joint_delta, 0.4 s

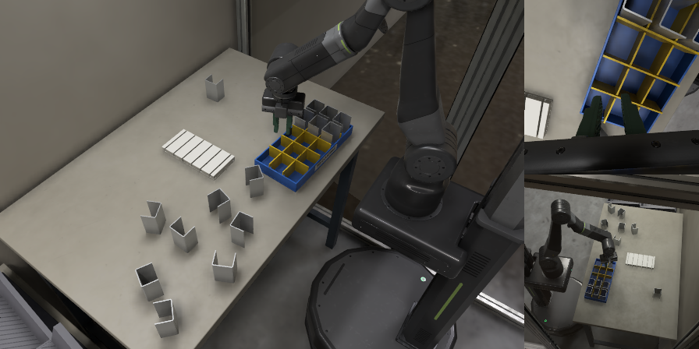R joints -18 27 104 0 49 85, 451 56 121, 0 -1 -100, -92 -39 0, 24. Torso joints 484. Base. Camera -22 839 960, 38 -54 -75, -82 -57 0

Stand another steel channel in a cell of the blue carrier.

R349522479507498422500 B500500500
